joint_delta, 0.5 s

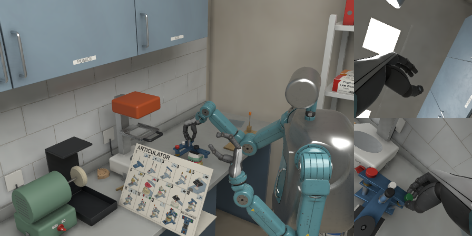R joints 46 12 5 90 -7 -97 20, 587 -372 1062, 2 1 -100, 85 -53 1, 17, tips 14 30 124, 25 63 126, 5 61 125. L joints 0 8 -1 138 6 25 -5, 384 216 1344, 85 -7 52, 53 9 -84, 36, tips 15 -21 124, 24 -72 126, 6 -72 125. Torso joints 387. Base. Camera 270 1334 1896, 21 -90 -38, -98 -22 -2

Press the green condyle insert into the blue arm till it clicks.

R499500500500500501500518t501491500i499509500m500510500 L500500500500500499500500
